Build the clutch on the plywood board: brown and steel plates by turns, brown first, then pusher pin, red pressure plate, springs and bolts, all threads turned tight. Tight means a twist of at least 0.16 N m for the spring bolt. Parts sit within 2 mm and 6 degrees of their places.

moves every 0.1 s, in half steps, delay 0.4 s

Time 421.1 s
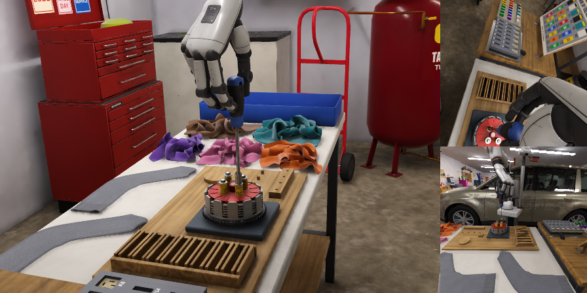C518 R504552495523594524434533433031t521540677i534592678m509592679r486557594l470555584e600488458

Rt502519494i498491497m499491496r500500496l501501496
Rt501518495m500490496r500500496l501501496
Rr500500496l501501496
R504496502r500501496
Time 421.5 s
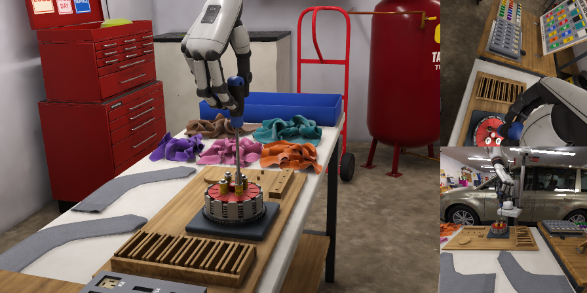C518 R504552495523594524434533433028t521542676i534591678m509591678r486557591l470556582e600488458

R504488502r500501496l500501497
R503480504r500501496l500501497
R497480514500500500500
R489484528497500501500r500501497l500501497
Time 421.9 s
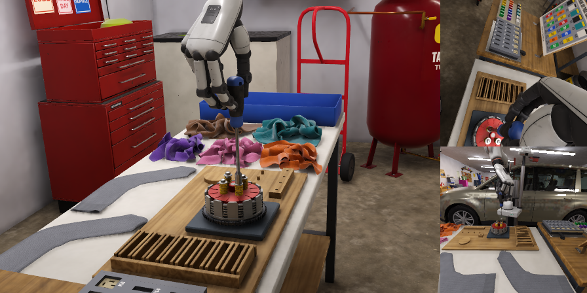C518 R504552495523594524434533433028t521542676i533591678m509591678r486557587l470557578e600488458

R483490539496502503500
R483496543496502503500m499490496r499502498
R487498536496502503500
R490500524
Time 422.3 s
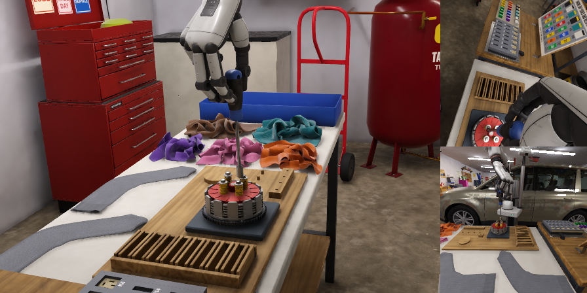C518 R504549497522595524434533433027t521542676i533591678m509591678r486558582l470558574e599488458

R497498510r500502499
R503498504
hold
hold
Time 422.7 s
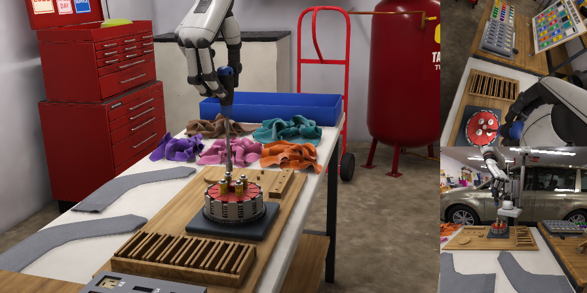C518 R499548505521596520432529432027t521543676i533591678m509591678r486560580l469559573e592494465

R502500501
R502502501502500501500
R502504501
R503504499
R503506499
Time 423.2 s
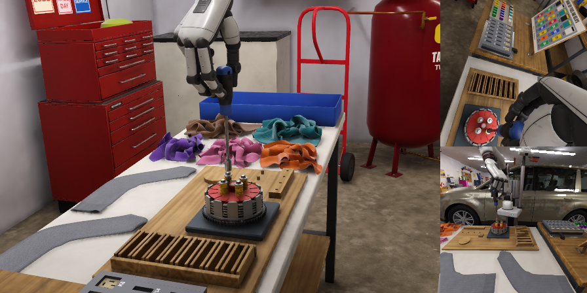C518 R499548506521596521432529433027t521543676i533591678m508591678r486561580l469559572e592494465

R503506499
R502504501
R502502501
hold
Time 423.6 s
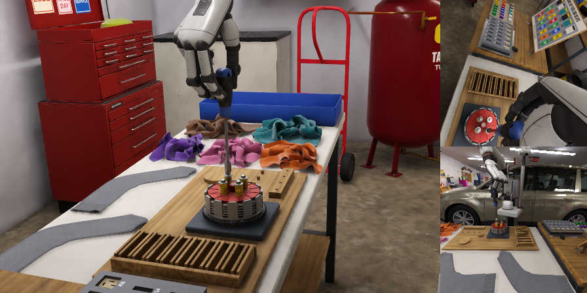C518 R499550506521595522432530433027t521543676i533591678m508591678r486561580l469559572e592494465

hold
R504498502499522502500
R501498503499546502500
R503498504502566501500
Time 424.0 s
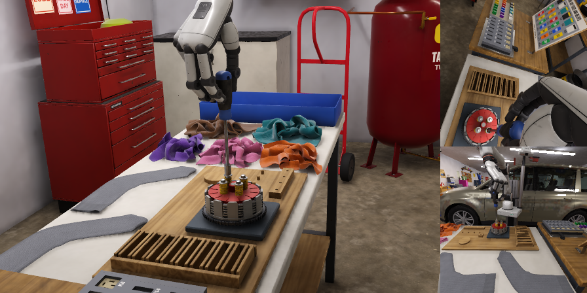C518 R499551506520595522432530433027t521543676i533591678m508591678r486561580l469559572e592494465

R502498505502578501500
R502498505501584503500
R504498506501584503500
R505498504502580501500
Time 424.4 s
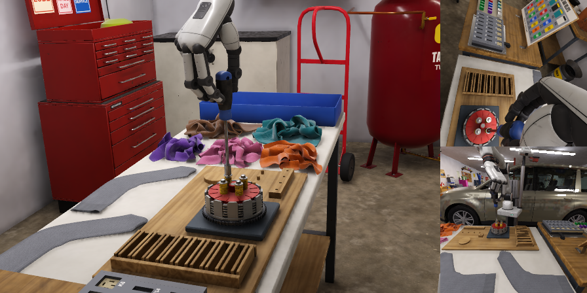C518 R499551506525596516418529450027t520543676i533591678m508591678r486561580l469559572e596491463

R505498504502580501500
R505498504502580501500
R507498503502580501500
R505498503503582499500
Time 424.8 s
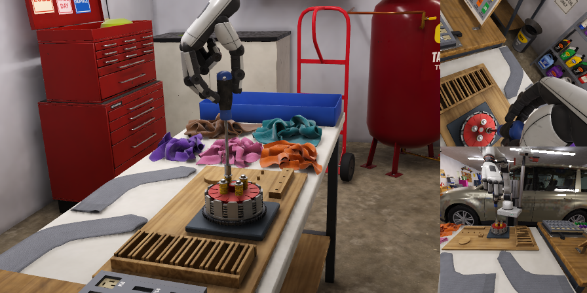C518 R499551507529596498405529508027t520543676i533590678m508591678r486561580l469559572e602487458

R505498503501586498500
R508498502501590498500
R509498500502596496500
R509498500502598496500
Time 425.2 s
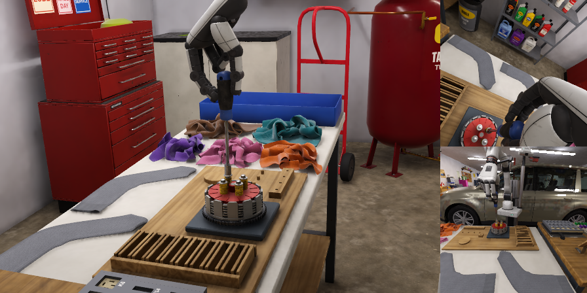C518 R500551507522596481427529562027t520543676i533590678m508591678r486561580l469559572e605485454

R507498499501600498500
R508498497499600497500
R509500495499600497500
R507500495497600496500
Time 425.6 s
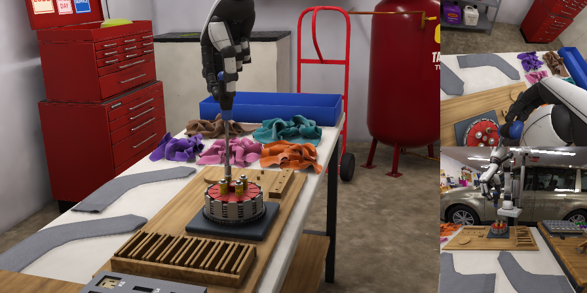C518 R500551506504596471485529594027t520543676i533591678m508591678r486561580l469559572e601486453

R505498494497600496500
R505500494497600496500
R504500491496602498500
R503500493498602499500
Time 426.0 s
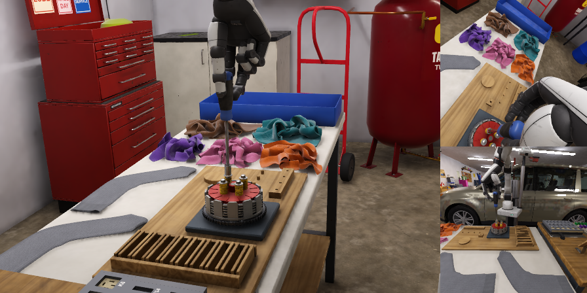C518 R500551506482596477555529578027t520543676i533591678m508591678r486561580l469559572e592491456

R501500494498602499500
R501500494497598501500
R501502494497594501500
R501500494497582501500
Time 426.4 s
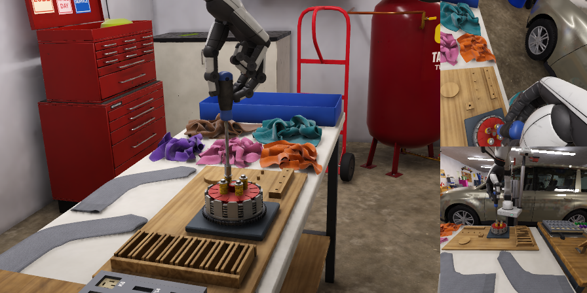C518 R500551506471596496594530517027t520543676i533591678m508591678r486561580l469559572e582499461

R499498497497568501500
R498498499497562501500
R498498499497558501500
R498498499498554504500
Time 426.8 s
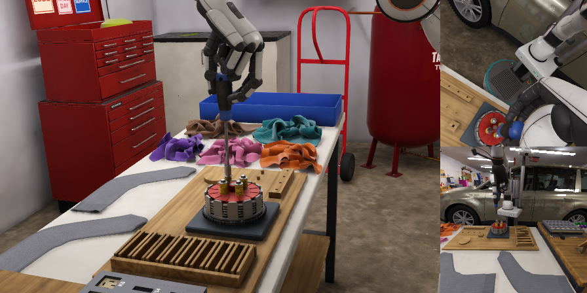C518 R500551506474595515585530456027t520543676i533590678m508591678r486561580l469559572e577504465

R498498499498536504500
hold
hold
hold
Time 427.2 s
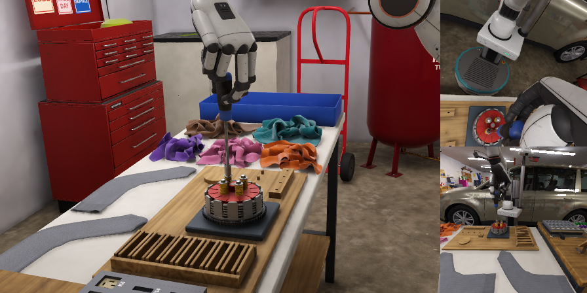C518 R500551506485596525554529421027t520543676i533590678m508591678r486561580l469559572e577507468

R504498502502500501500t502515496i499492498m500491497
R504498502504496502500t501507498i500496499m500496498
R506498501503478504500t500499500i500501500m500501500
R508498502503456504500
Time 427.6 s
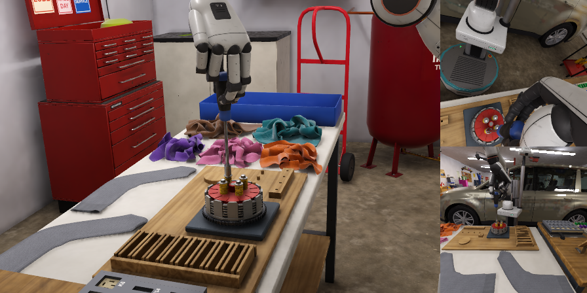C518 R499551506488596526540529413027t520543676i533590678m508591678r486561580l469559572e578506469

R508498502504438502500t500499500i499502500m500502500
R508498502504424502500t500499500i500502500m500502500
R507498503502412501500
R508498506503406499500i500501500
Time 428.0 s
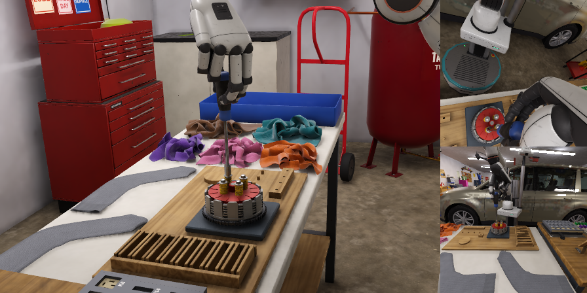C518 R499551506485595527546531417029t520541676i534591678m508591678r486561580l469559572e579504468

R505500507503400499500
R505498507501398498500
R503498508503396499500t500499500m500501500r500497503l500499502
R501498507503398499500r500496504l500499504
